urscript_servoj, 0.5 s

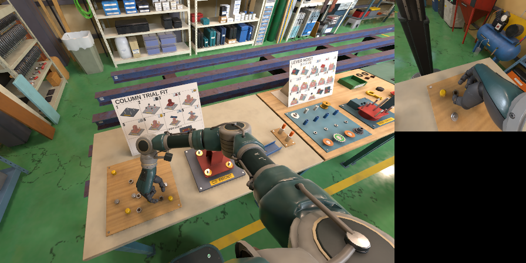R joints 62 16 -92 76 107 -81 -71, 376 48 915, -25 -24 -94, -69 73 0, 18, tips 15 22 124, 15 68 125, 6 43 74, -10 40 65, -21 39 59. Torso joints 839. Base. Head -20 49. Camera 127 -29 1557, 61 -22 -76, -34 -94 0
servoj([1.0856, 0.2765, -1.6035, 1.3316, 1.8752, -1.4215, -1.2435])
rq_move(206)
set_thumb([0.015, 0.022, 0.124])
set_index([0.015, 0.068, 0.125])
set_middle([0.006, 0.043, 0.074])
set_ring([-0.010, 0.040, 0.065])
set_little([-0.021, 0.039, 0.059])
set_torso([0.839])
set_base([0.000, 0.000, 0.0000])
set_head([-0.3492, 0.8587])

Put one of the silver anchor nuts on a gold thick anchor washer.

servoj([1.0468, 0.2666, -1.6090, 1.2889, 1.8459, -1.3919, -1.2810])
rq_move(203)
set_thumb([0.015, 0.023, 0.124])
set_index([0.015, 0.071, 0.125])
set_ring([-0.010, 0.040, 0.067])
set_little([-0.021, 0.039, 0.060])
set_base([0.000, 0.000, 0.0001])
